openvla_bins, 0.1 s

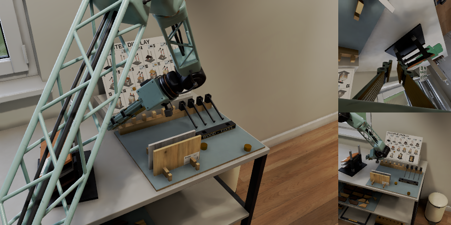R -201 39 1130, -80 50 34, -35 8 -93, 21. Base. Camera 809, 2 -85 -53

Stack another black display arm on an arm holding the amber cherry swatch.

134 125 133 141 123 119 30 128 128 128
